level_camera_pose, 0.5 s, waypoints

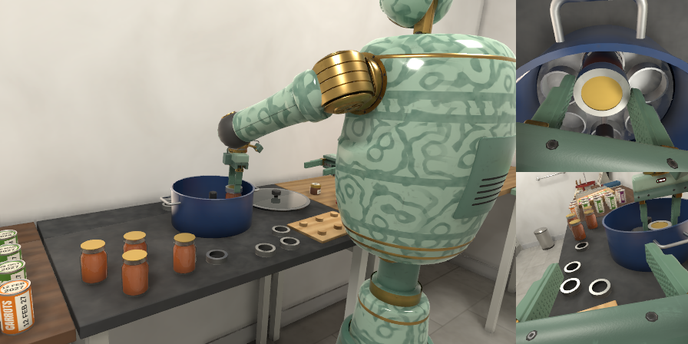R 216 287 1220, -86 10 -51, -51 0 86, 90. L -60 364 1218, -5 100 -1, 36 0 -93, 58. Base. Camera 479, 1 25 97, 100 -6 0
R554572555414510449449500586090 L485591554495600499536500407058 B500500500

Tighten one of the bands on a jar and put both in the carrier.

L485594554495600499535501407048
